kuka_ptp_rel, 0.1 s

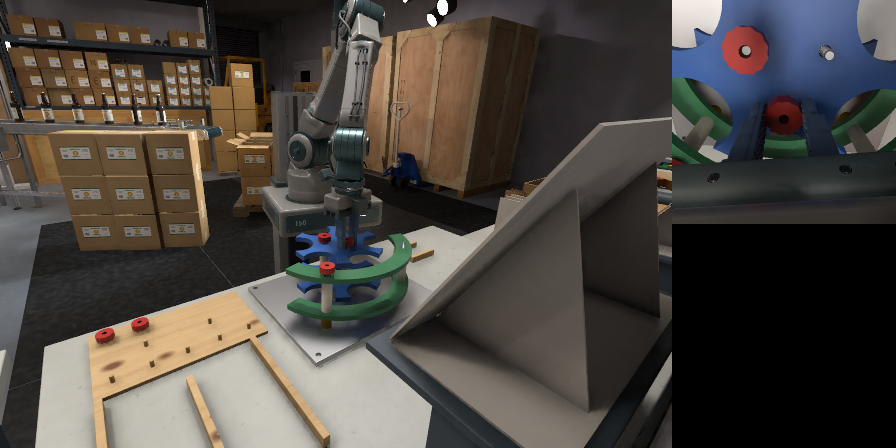R joints -32 26 -43 129 31 35 123, 436 -32 147, 0 0 -100, -39 92 0, 30. Torso joints 562. Base. Camera 1098 -338 470, -86 36 -36, 38 93 2

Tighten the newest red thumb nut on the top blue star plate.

GRIP(0.0)
